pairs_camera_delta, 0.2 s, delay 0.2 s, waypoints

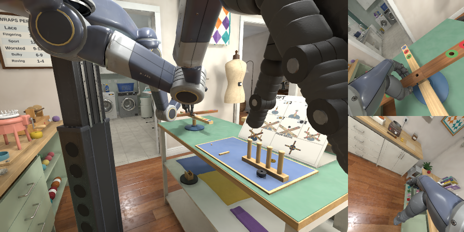R 93 14 114, 6 97 22, 15 21 -97, 96, tips 15 -12 123, 21 106 124, 4 106 125, -13 107 122, -28 104 102. L 117 -24 1223, 8 96 25, 40 20 -89, 26, tips 15 -26 124, 24 -67 125, 5 -67 125, -10 -43 56, -22 -42 51. Base. Camera 375, -4 -97 -22

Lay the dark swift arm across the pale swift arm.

R: position x=+0 y=+0 z=+0 rotation rx=+0.1 ry=+0.0 rz=-0.1 | L: position x=+0 y=+8 z=+2 rotation rx=-0.1 ry=+0.4 rz=-0.7 grip=-15 thumb thumb_x=+3 thumb_y=-27 thumb_z=-9 index index_x=-2 index_y=+14 index_z=-4 middle middle_x=+0 middle_y=+13 middle_z=-5 ring ring_x=+1 ring_y=+1 ring_z=+0 little little_x=+0 little_y=+0 little_z=+0 | base forward=+0 left=+0 turn_left=+0.0
